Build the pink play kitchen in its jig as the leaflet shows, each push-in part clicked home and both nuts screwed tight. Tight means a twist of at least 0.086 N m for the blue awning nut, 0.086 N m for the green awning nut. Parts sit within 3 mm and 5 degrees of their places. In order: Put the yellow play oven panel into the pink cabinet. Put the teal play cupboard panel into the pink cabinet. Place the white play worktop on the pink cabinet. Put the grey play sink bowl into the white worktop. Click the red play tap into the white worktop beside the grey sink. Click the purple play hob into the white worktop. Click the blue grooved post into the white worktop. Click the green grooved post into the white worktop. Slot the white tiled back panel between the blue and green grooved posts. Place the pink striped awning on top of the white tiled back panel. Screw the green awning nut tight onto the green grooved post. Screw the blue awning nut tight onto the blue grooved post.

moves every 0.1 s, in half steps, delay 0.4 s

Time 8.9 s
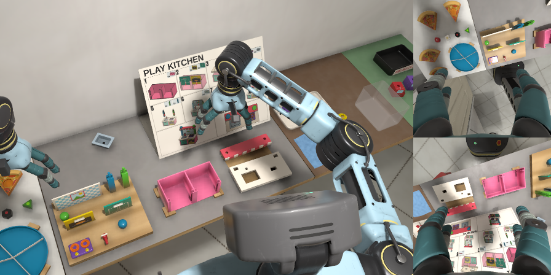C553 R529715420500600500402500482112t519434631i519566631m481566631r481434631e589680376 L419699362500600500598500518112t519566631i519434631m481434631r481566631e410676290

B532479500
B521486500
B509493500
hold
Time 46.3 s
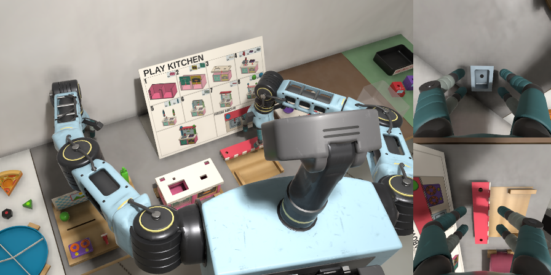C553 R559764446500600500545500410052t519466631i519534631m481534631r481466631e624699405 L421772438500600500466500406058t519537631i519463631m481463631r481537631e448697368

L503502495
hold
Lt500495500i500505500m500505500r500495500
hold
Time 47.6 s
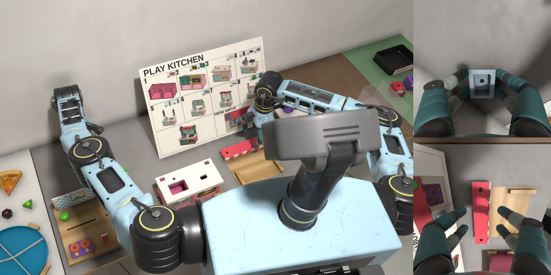C553 R559764446500600500545500410052t519466631i519534631m481534631r481466631e624699405 L421777438500600500466500406042t519529631i519470631m481471631r481529631e453699371

hold
L505490496
L505478496
L505458494500498500500
L508436491500496500500
L522416483499488498500
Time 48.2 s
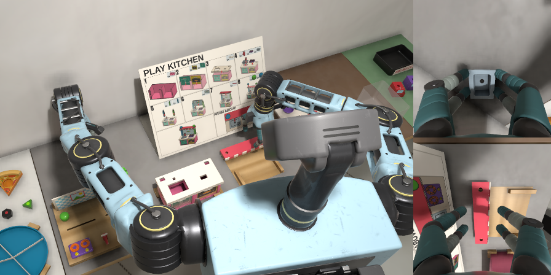C553 R559764446500600500545500410052t519466631i519534631m481534631r481466631e624699405 L421777438500600500466500406040t519528630i519472631m481472631r481528631e453699371

L547400470499478496500e430458439
L577400455499470496500e431458433
L600412442498466494500
L614432434498466494500
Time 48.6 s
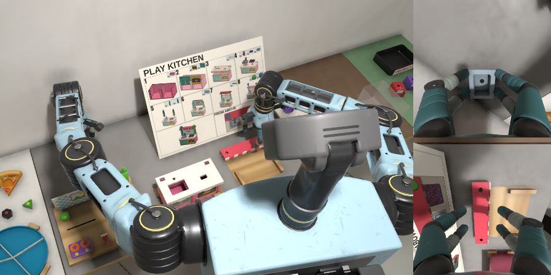C553 R559764446500600500545500410052t519466631i519534631m481534631r481466631e624699405 L422771438500600500467500406040t519528631i519472631m481472631r481528631e448697368

L621448430498466492500
L627462428498466492500
L629472427497466490500
L631482427498464492500
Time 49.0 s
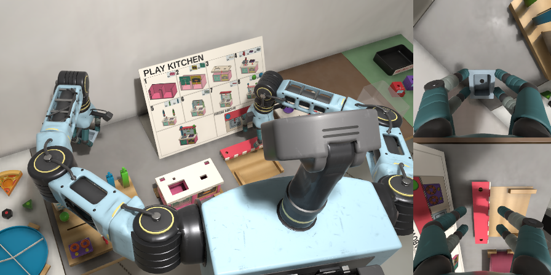C553 R559764446500600500545500410052t519466631i519534631m481534631r481466631e624699405 L432756433501600500481501402040t519528631i519472631m481472631r481528631e436691356

L631490427498464492500
L633498426498464492500e498502492
L633504426498466492500e499502498
L633510426500466492500
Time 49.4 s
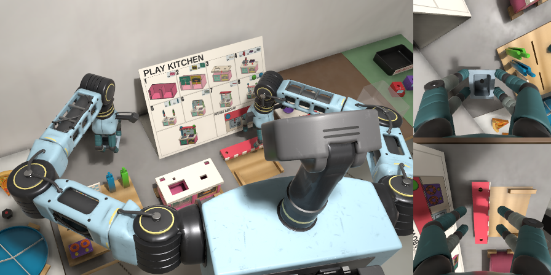C553 R559764446500600500545500410052t519466631i519534631m481534631r481466631e623699405 L452749422503600501500501400040t519528631i519472631m481472631r481528631e431689347

L631516427500466492500
L622520432500468494500
L606522440500472494500
L582520453500478494500
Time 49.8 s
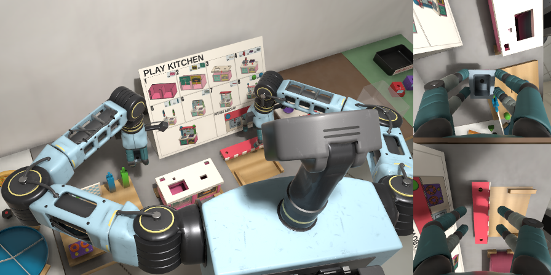C553 R559764446500600500545500410052t519466631i519534631m481534631r481466631e623699405 L473748410506600502520501402040t519528631i519472631m481472631r481528631e429689344

L556516469499484496500
L532512480
L514510492
L507508496
